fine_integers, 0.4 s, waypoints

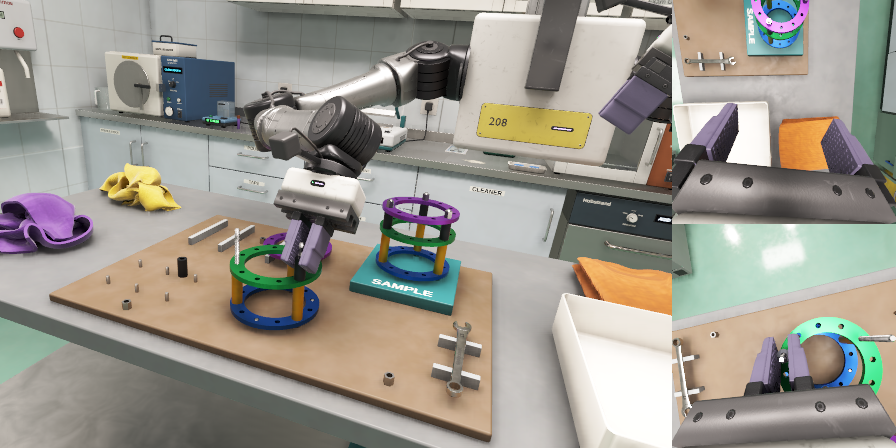R 635 -264 106, 62 -3 -79, -5 -100 0, 13. L 435 64 296, -7 -45 -89, -98 19 -1, 94. Camera 1055 -87 317, -89 -29 -34, -34 94 8
63522,-26406,10588,29509,-739,10205,1257,43492,6448,29551,17562,-21273,4348,9400

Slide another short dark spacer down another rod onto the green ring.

63487,-26437,10614,29505,-737,10187,2956,43449,6471,29588,17561,-21272,4348,9400
